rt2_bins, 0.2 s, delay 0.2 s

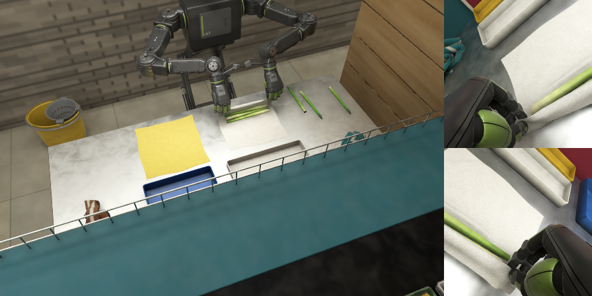R 515 -105 920, -12 1 -99, 99 0 -12, 0, tips 15 46 122, 22 56 125, 4 54 124, -13 50 122, -28 53 109. L 517 119 923, -11 0 -99, -99 -1 11, 0, tips 16 -45 122, 20 -58 126, 4 -53 124, -12 -51 122, -27 -52 109. Base. Camera 1711 -509 2164, -61 20 -77, 33 94 -2

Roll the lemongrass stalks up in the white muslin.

0 137 128 124 128 138 128 255 128 128 128 128 128 128 128 128 128 128 128 128 128 128 128 136 128 124 128 139 128 254 128 128 128 128 128 128 128 128 128 128 128 128 128 128 128 128 128 128
